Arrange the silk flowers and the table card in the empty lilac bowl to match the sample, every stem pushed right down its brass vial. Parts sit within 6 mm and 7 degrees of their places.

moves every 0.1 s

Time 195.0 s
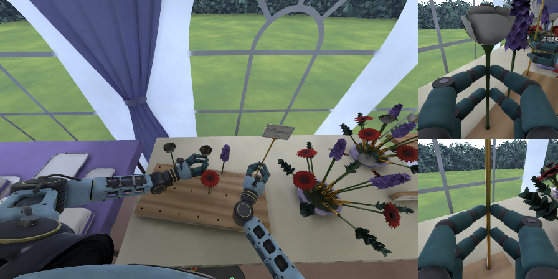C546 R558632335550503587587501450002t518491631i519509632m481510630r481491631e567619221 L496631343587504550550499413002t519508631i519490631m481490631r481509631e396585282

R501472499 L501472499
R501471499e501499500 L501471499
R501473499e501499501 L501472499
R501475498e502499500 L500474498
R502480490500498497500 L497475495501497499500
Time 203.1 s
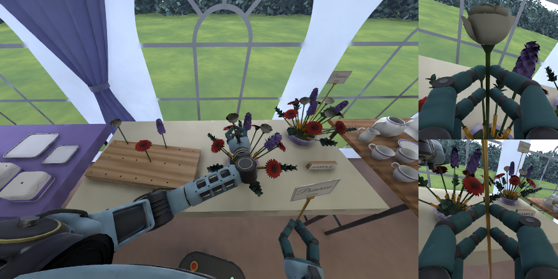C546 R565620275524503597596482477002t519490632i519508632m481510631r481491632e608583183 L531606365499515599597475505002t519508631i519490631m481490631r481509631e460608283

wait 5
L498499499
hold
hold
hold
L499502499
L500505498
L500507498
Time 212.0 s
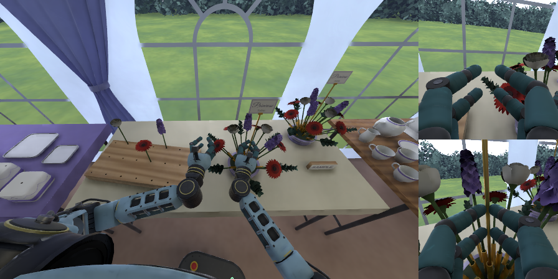C546 R547618355535497594594504465002t519490632i519508632m481510631r481491632e563618235 L496605347518507598598491483016t519516631i519484631m481484631r481516631e413606274

hold
R500500499
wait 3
Rt500503499i500496498m500496498r500504498
Rt500501500i500499500m500499500r500501500
Rt500499500i500501500m500501500r500499500
Rt500496500i500503500m500504500r500496500
Ri500503500
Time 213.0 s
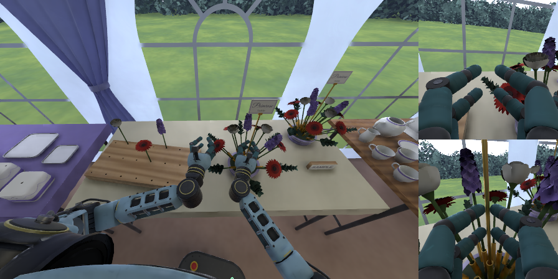C546 R547619355535497594594504465007t519488632i519510633m481512631r481489632e563618235 L496605347518507598598491483016t519516631i519484631m481484631r481516631e413606274

Rm500502500
Rt500500499i500503499m500499500
Ri500501499m500499500
Rt500501500r500501500
Rr500501499
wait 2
R500499498t500497500i500504500m500504500r500496500
R500500497
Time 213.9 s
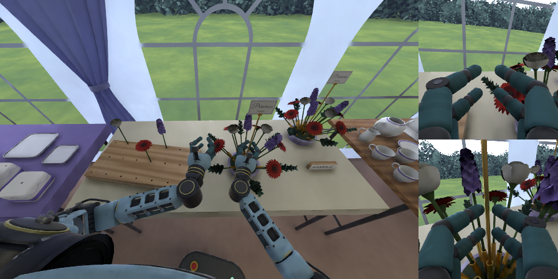C546 R547619355535497594594504465010t519487632i519513632m481513631r481487631e563618235 L496605347518507598598491483016t519516631i519484631m481484631r481516631e413606274

R498500494i500503499
R497500489
R493499480
R490497470499501500500e501504479
R487492458497500499500e502504469
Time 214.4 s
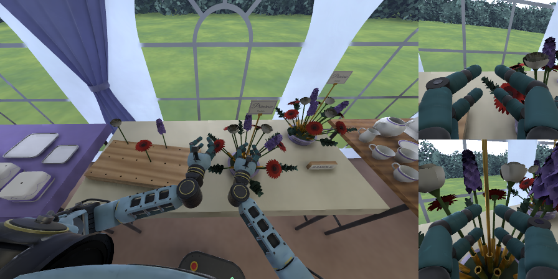C546 R545619351535498594594504465016t519484631i519516631m481516631r481484631e563619231 L496605347518507598598491483016t519516631i519484631m481484631r481516631e413606274

R486486447497500499500e503504461
R486481439497498499500e508502453
R489479434498497499500
R493481431499495499500
R497486429500494499500
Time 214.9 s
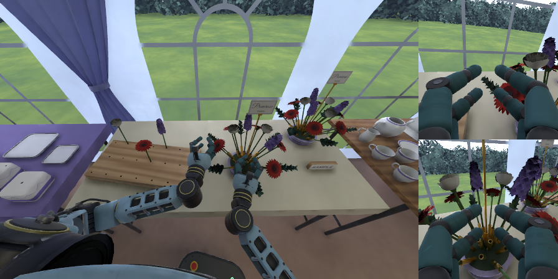C546 R540613330533501594594501467016t519484631i519516631m481516631r481484631e567619213 L496605347518507598598491483016t519516631i519484631m481484631r481516631e413606274

R502493428501492499500
R506500428502491500500
R509508431502490500500e555466454
R511514436502490501500e556462464
R511515449501492501500
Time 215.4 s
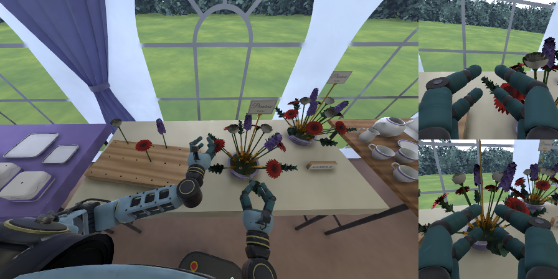C546 R541613300520500598598501480016t519484631i519516631m481516631r481484631e585609193 L496604348518507598598491483016t519516631i519484631m481484631r481516631e413606275

R509513463501494501500
R505508478
hold
R501502495
hold
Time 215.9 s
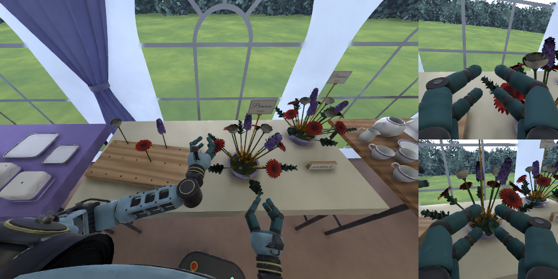C546 R544616290515500599599502485016t519484631i519516631m481516631r481484631e594602189 L496604348518507598598491483016t519516631i519484631m481484631r481516631e413606275

hold
hold
B500501500
B501507504
B502517510
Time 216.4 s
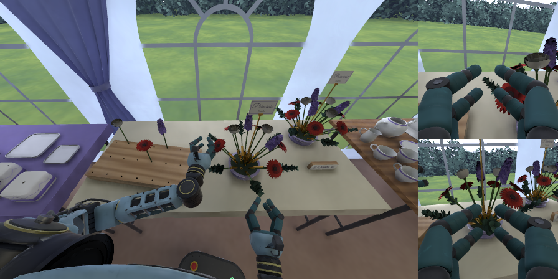C545 R543617290515500599599503485016t519484631i519516631m481516631r481484631e593602188 L496604348518507598598492483016t519516631i519484631m481484631r481516631e412606275

B502530518
B503542524
B504551529
L497500500 B504558533
B504562536
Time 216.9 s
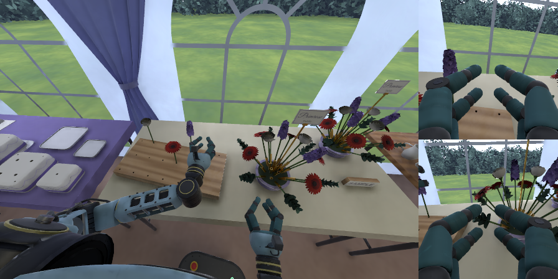C546 R543617290515500599599502485016t519484631i519516631m481516631r481484631e596602186 L496605348518507598598491483016t519516631i519484631m481484631r481516631e416606274

B504563537
B504561535
B504557533
B504550529
B503540524
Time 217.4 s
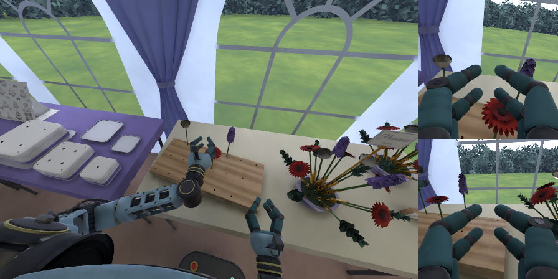C546 R544617290515500599599502485016t519484631i519516631m481516631r481484631e597601186 L497605347518507598598491483016t519516631i519484631m481484631r481516631e416606274

B502529517
B501517510
hold
hold
hold
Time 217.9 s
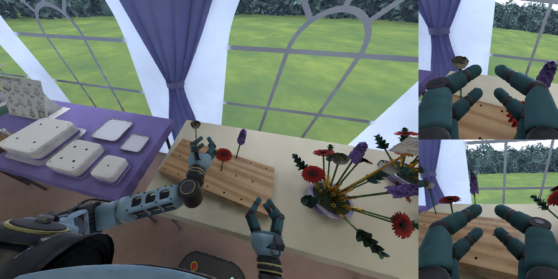C546 R544617290515500599599502485016t519484631i519516631m481516631r481484631e594601189 L497604347518507598598491483016t519516631i519484631m481484631r481516631e413606275

hold
hold
hold
hold
hold
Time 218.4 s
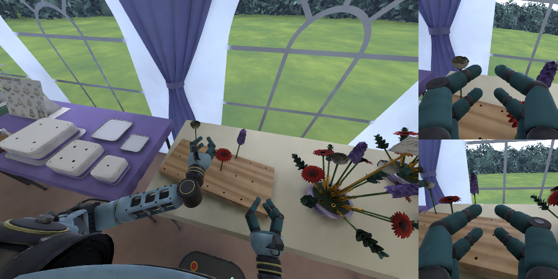C546 R544617290515500599599502485016t519484631i519516631m481516631r481484631e594602189 L496604348518507598598491483016t519516631i519484631m481484631r481516631e413606275

R500503507500499500500 L497504504
R500506516500497500500 L493511510501501501500
R499512532501494500500 L487521521502502502500
R499517544501491501500 L482529529503503503500
R499521554500490501500 L478535536503503504500
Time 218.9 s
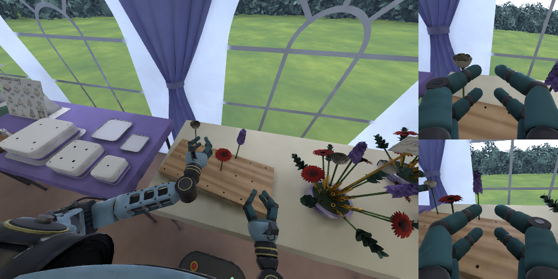C546 R543621300508499600600502492016t519484631i519516631m481516631r481484631e593604193 L493611354520505598598494481016t519516631i519484631m481484631r481516631e410605275

R499523559500489500500 L476538539503503504500
R499523561500489500500 L475539540502503504500
R499523561500488500500 L475538539502504504500
R499523561499488500500 L475538538502504504500
R499522561499488500500 L476536536502504504500
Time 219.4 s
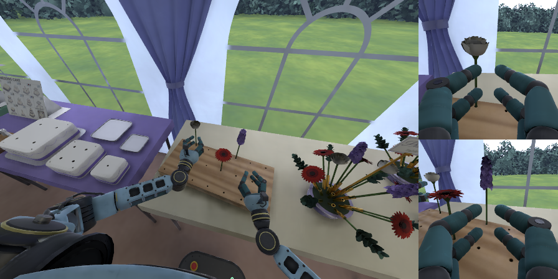C546 R542630325493498600600502507016t519484631i519516631m481516631r481484631e591611209 L483626370524502597597500476016t519516631i519484631m481484631r481516631e408602277

R499522561498488500500e498504553 L481529529501503504500
R499522561498488501500 L486521521
R500521558498488501500 L492512512500501502500
R500519553498489500500
R501515541498492500500
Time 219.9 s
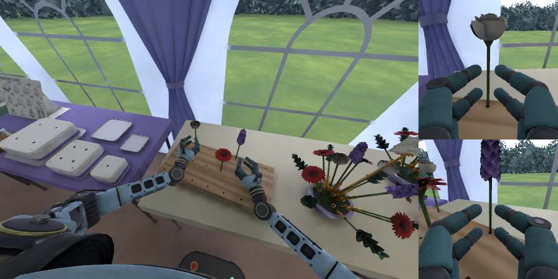C546 R542638347478499598598503522016t519484631i519516631m481516631r481484631e590611230 L479633377526502596596503474016t519516631i519484631m481484631r481516631e410602279

R501510529498494500500
R501505516
hold
hold
hold
hold
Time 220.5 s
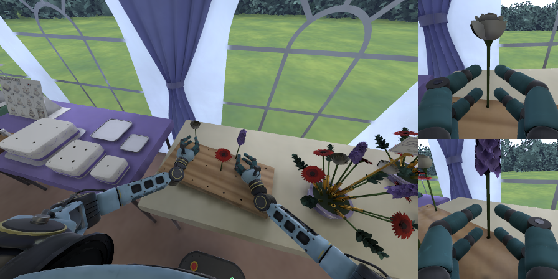C546 R542640353474500597597504526016t519484631i519516631m481516631r481484631e590609238 L479633377526502596596503474016t519516631i519484631m481484631r481516631e410602279

R499500505 L502499505
R497500511 L504499510
R495500517 L505499517e512500512
R495501520500500499500 L506500520e514500514
R495500521 L506500520
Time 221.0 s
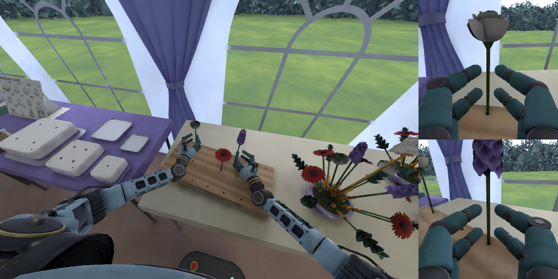C546 R540641359474500597597504526016t519484631i519516631m481516631r481484631e587609243 L480634383526502596596503474016t519516631i519484631m481484631r481516631e413602282

R495500519 L505499518
R496499514 L504499514
R497499510 L503499510
hold
hold
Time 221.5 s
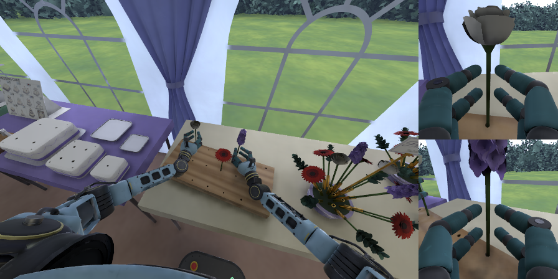C546 R539641364474501597597503526016t519484631i519516631m481516631r481484631e584608248 L482634388526502596596503474016t519516631i519484631m481484631r481516631e417602285

hold
R500499499
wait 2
R500499499
R500499499500500501500t500506500i500496501m500495500r500505500 L500499500t500494500i500506500m500505500r500494500
hold
Rt500506500i500495500m500495500r500505500 Lt500494500i500506500m500505500r500494500
R500499499t500506500i500494500m500494500r500505500 L500500499501499500500t500494500i500506500m500505500r500494500
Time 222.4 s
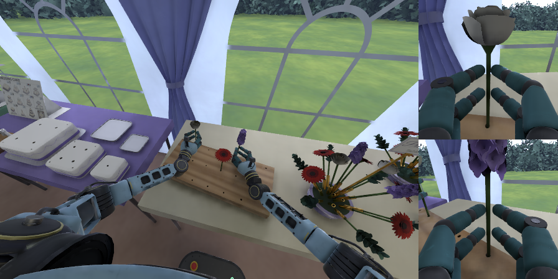C546 R539641364474501597597504526007t519490632i519513632m481512631r481488631e584608248 L482634388526502596596503474006t519510631i519489632m481489631r481511632e417602285

Ri500494500m500495500r500505500 Lt500494500i500506500m500505500r500494500
Rt500501499i500494500m500499500r500505500 Lt500498499i500503499m500501500r500498499
Rt500504498i500497498m500496498r500502499 L501499499500500500500t500497498i500507496m500505497r500494497
R500499500t500507497i500494497m500493497r500505497
L500499499
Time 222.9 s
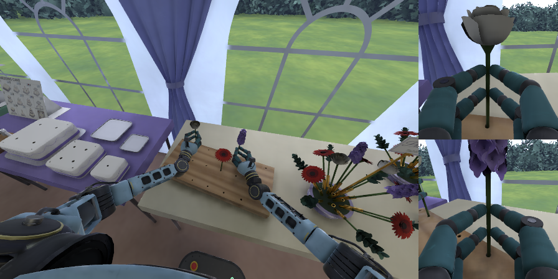C546 R539641364474500597597504526002t519492632i519510632m481510631r481491631e584608248 L482634388526502597597503474002t519508631i519490631m481490631r481509631e418602285

Rt500506498 Li500506498r500495498
hold
hold
R500495499 L500495499
R500490499 L500490499
R501482499 L501482499
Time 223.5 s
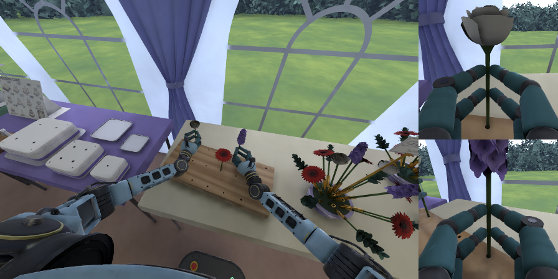C546 R539640364474501597597504526002t519492632i519510632m481510631r481491631e584608248 L482633388526502597597503474002t519508631i519490632m481490631r481509631e417602285

R501475499 L501476499
R501471499e503503491 L501472499
R500470499e501504490 L500471499
R500472498e499505491 L501472499
R501475497501501500500 L500473499
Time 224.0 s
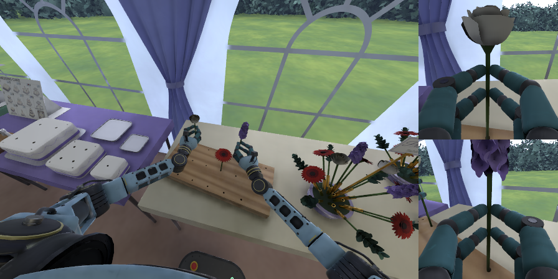C546 R539630364474501597597504526002t519492632i519510632m481509631r481491631e585610244 L482623388526502597597503474002t519508631i519490632m481490631r481508631e413600285

R503481491505503501500 L502472496502502499500
R506486482509504502500 L504468492503503499500
R510491467511505502500 L510461482505505498500
R512493453511504502500 L516455472506506498500e484489498
R513494442509503502500 L520452463507507497500e484489497
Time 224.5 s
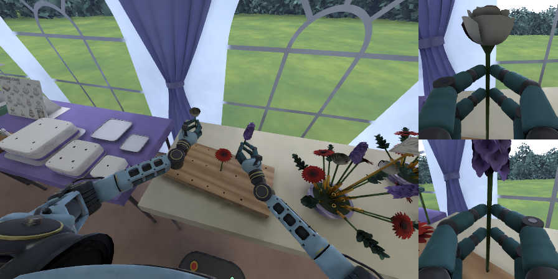C546 R541625358479493597598503522002t519492632i519510632m481509631r481491631e587611236 L484611385529499596596502471002t519508631i519490632m481490631r481508631e409597285

R513494436507502502500 L523451457507507497500
R511493434505502501500 L524451455507507497500
R509491434503502501500 L525451455507507497500
R507488434501503500500 L524452456507507497500
R505485434499503500500 L522454459507507497500
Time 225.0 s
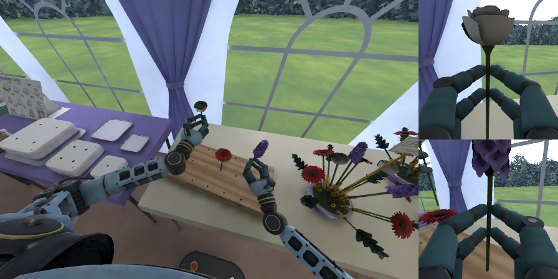C546 R546622331482486597598503518002t519493632i519510632m481509631r481491631e597608216 L494590367538488592592502462002t519508631i519490632m481490631r481508631e404594284

R503483435498504500500e519478453 L518462467
R502483439497504500500i500493497 L513472475504504499500
R501485451497504499500 L508483485
R501489464498503499500
R500493479
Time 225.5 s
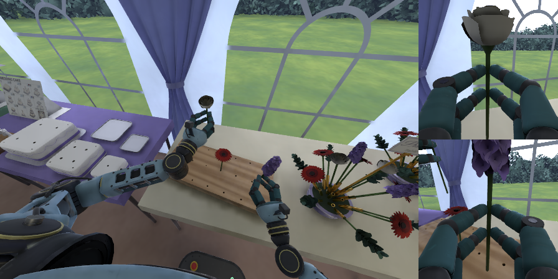C546 R547616310487490599599503513002t519493632i519510632m481509631r481491631e603600201 L499580358543483589590502457002t519508631i519490632m481490631r481508631e403593284

R500497489500501500500
hold
hold
hold
B500500499
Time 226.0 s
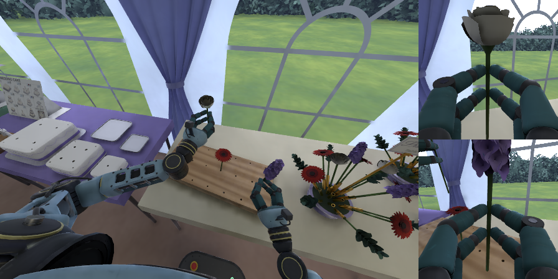C546 R547615307488490599599503512002t519493632i519510632m481509631r481491631e604599199 L499580358543483589590502457002t519508631i519490632m481490631r481508631e403593284

B499497492
B497492480
B495487465
B494482452
B492478441
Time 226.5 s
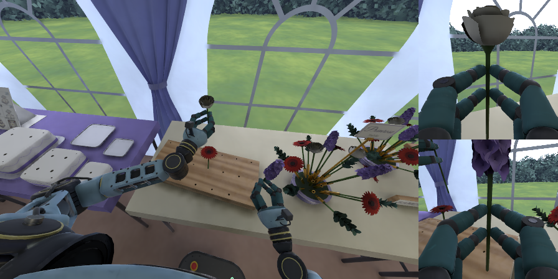C546 R548615307488490599599503512002t519493632i519510632m481509631r481491631e604599202 L499580358543483589590502457002t519508631i519490632m481490631r481508631e401593282

B491475433
B490473427
Li500507497m500504499 B489472425
B489473427
B490475432
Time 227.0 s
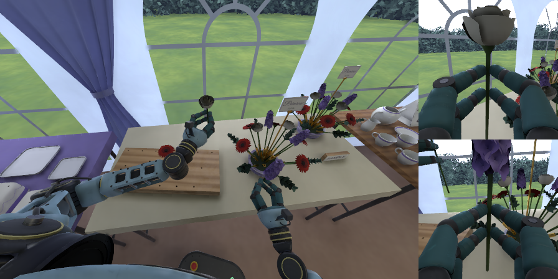C546 R547615307488490599599504512002t519493632i519510632m481509631r481491631e602599202 L499580358543483589590502457002t519509631i519490631m481490631r481508631e400593282

B492478440
R498499500 B494482450
B495486462
B497491477
B499497491
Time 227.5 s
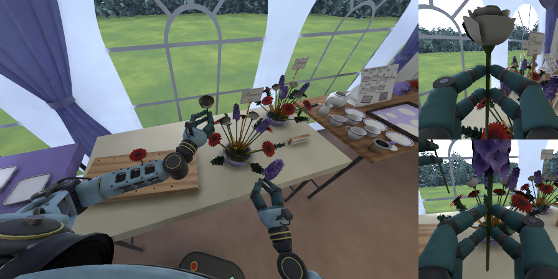C545 R547615307488490599599504512002t519493632i519510632m481509631r481491631e603599200 L499580358543483589590502457002t519509631i519490631m481490631r481508631e402593284

hold
Rt500504499i500492497
L498500500
hold
hold
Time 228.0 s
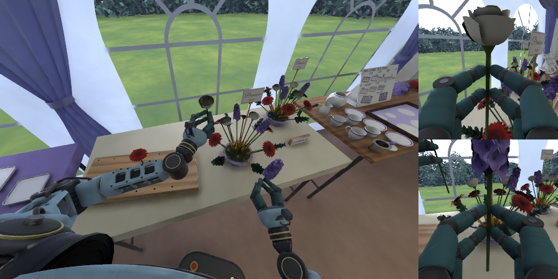C546 R547615307488490599599503512002t519492632i519510632m481509631r481491631e604599199 L499580358543483589590502457002t519509631i519490631m481490631r481508631e403593284

hold
hold
L500499499
L507495496
L517490493501501501500
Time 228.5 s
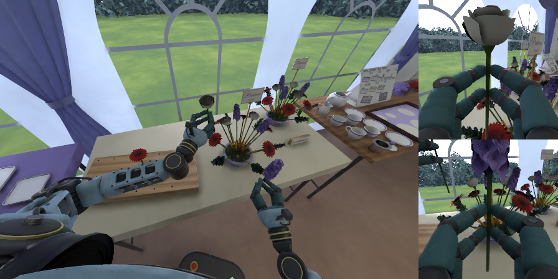C546 R547615307488490599599503512002t519492632i519510632m481509631r481491631e604599199 L500580358543483589590502457002t519509631i519490631m481490631r481508631e404593284

L534487490502502502500
L549489488504504503500
L560500489504505505500
L564514492505505506500
L562530497504505506500
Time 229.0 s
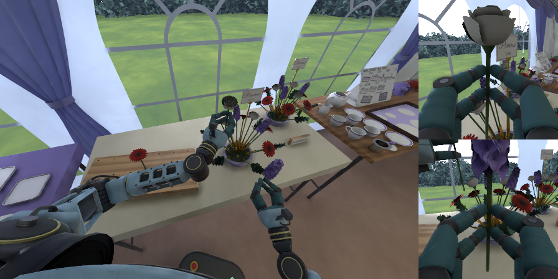C546 R547615307488490599599503512002t519492632i519510632m481509631r481491631e604599199 L520579354548481586588509453002t519509631i519490631m481490631r481508631e418600289

L558540500504506506500
L553549504504506506500e542511503
L549553506504506506500e540508503
L544552507503505506500
L539548507502505506500
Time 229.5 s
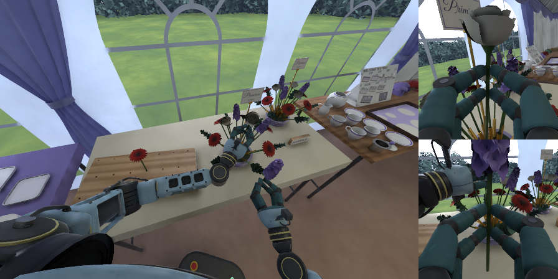C546 R547615307488490599599503512002t519492632i519510632m481509631r481491631e603599199 L541598357555480581584518448002t519509631i519490631m481490631r481508631e435605291

L529538505
L519526503501503503500
L510515501
L504507500
hold
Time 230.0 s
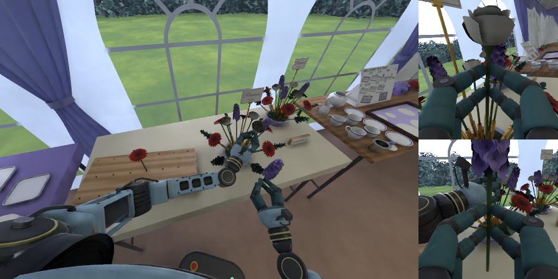C546 R547615307488490599599504512002t519492632i519510632m481509631r481491631e603599199 L547606358558481580581522446002t519509631i519490631m481490631r481508631e443605291

hold
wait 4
L498499500
L497499500
hold
hold
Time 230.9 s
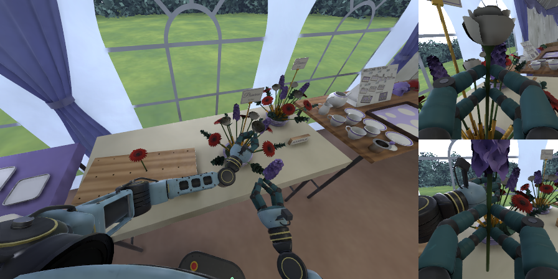C546 R547615307488490599599503512002t519492632i519510632m481509631r481491631e603599199 L547606358558481579581522446002t519509631i519490631m481490631r481508631e443605291

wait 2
L499503499
L499506499
L499507500
L499507500
L499506501
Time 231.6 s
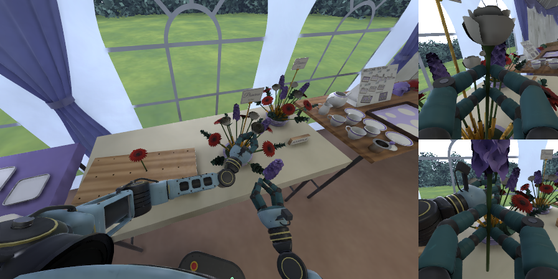C546 R547615307488490599599503512002t519492632i519510632m481509631r481491631e603599199 L547608358558481579581522446002t519509631i519490631m481490631r481508631e444606290

L499506501
L498506501
Rt500505498m500495498r500504499 L498507501
L498509502
L498512503
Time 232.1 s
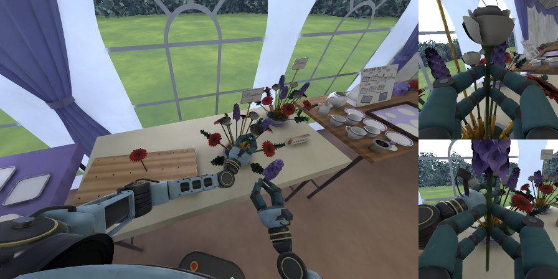C546 R547615307488490599599503512002t519492632i519510632m481509631r481490631e603599199 L547611359558481579581522446002t519509631i519490631m481490631r481508631e444606290

L498514504
L498516504
L497516504
L497516504i500506498m500505498
L497514504
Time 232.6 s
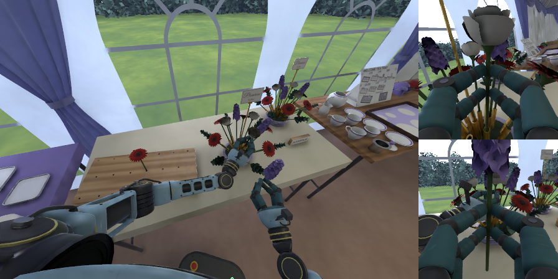C546 R547615307488490599599503512002t519492632i519510632m481509631r481490631e603599199 L546618361558481579581522446002t519509631i519490631m481490631r481508631e446606290

L498512503
hold
hold
hold
hold
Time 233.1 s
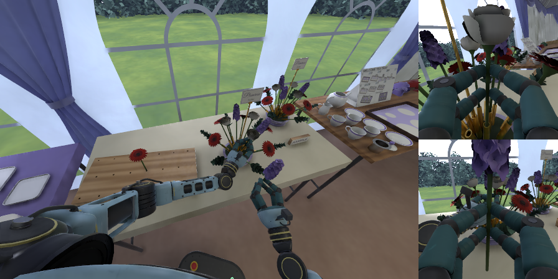C546 R547615307488490599599503512002t519492632i519510632m481509631r481490631e603599199 L546621362558481579581522446002t519509631i519490632m481490631r481508631e447606290

hold
L498501500t500498499i500503499m500503499r500498499
L497502498t499500500i500499500m500499500r500499500
L496502496t500502500i500498500m500498500r500502500
L494502493t500504500i500496500m500496500r500504500e494501500
L490502488500499500500t500508500i500494500m500493500r500508500e489502498
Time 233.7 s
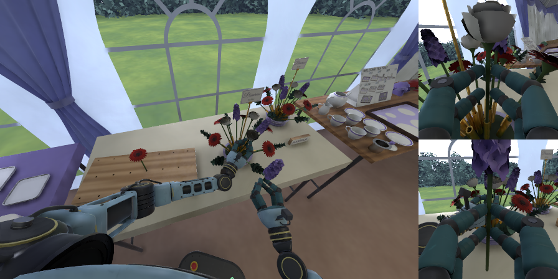C546 R547615307488490599599504512002t519492632i519510632m481509631r481490631e603599199 L545621361558481580581522446008t519512631i519487632m481487631r481511631e446606290

L486501483499499500500t500506500m500496500r500506500
L481495480497498501500t500503500i500497500
L476487480496497501500
L472479482495497500500i500500499
R498499501 L467473484495497500500
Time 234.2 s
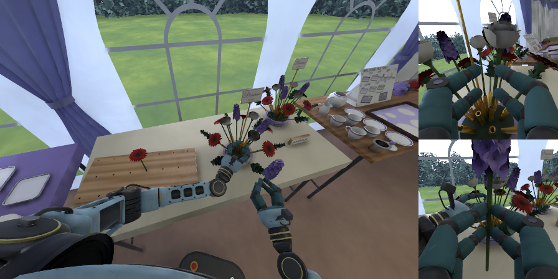C546 R547615307488490599599503512002t519492632i519510632m481509631r481490631e604599199 L537618354555486582583520448017t519516631i519484631m481484631r481516632e437608287

R496498508500501499500 L462469486495498499500
R492498519500502498500m500496499r500506498 L457467486495498499500
R486497536501503495500 L450467487495498498500e449484494
R480496551501504493500 L445468488495498498500
R477495563502504491500 L442471488495498498500
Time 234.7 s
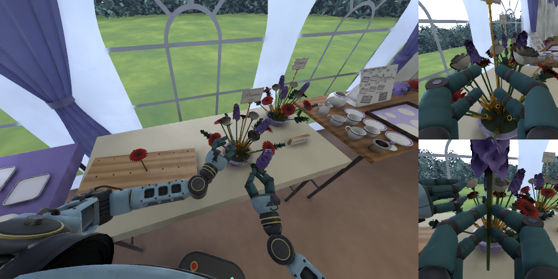C546 R543614319491489599600498509002t519492632i519510632m481510632r481491631e597606204 L518606349553492584584515448017t519516631i519484631m481484631r481516632e418604284

R475495568503504491500 L443474489495498498500
R475495570504504490500 L453480490496498499500
R476496570505504490500 L466485493
R479497567505504491500 L480491495
R482498562505504491500e470501560
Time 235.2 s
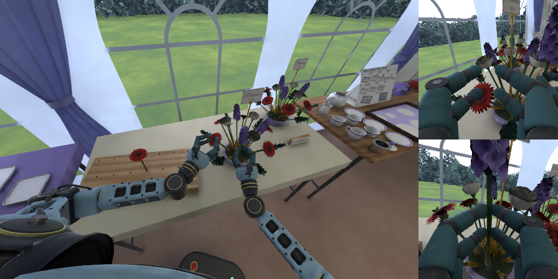C546 R535613347496483599599485502002t519492632i519510632m481510632r481491631e580616226 L503599346552496586585512449017t519516631i519484631m481484631r481516632e402594280

R485499554504503492500
R488499546504503493500
R492499534503502495500
R494499523502501497500
R497499513
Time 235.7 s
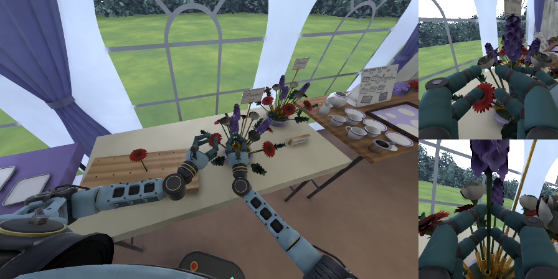C546 R530613362497479598597478498002t519492632i519510632m481510632r481491631e572614243 L503599345551495586586512450017t519516631i519484631m481484631r481516632e401594279

R499499506501500499500
hold
hold
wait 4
L502499499
hold
